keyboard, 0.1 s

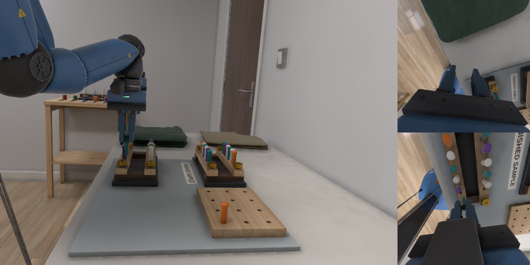R -179 161 747, 0 100 -1, 99 0 15, 14. L -242 128 1071, 0 100 0, 93 0 -37, 38. Base. Camera 1067, 1 18 98, 100 -7 0

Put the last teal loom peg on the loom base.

R> a1 f2 w2 x14
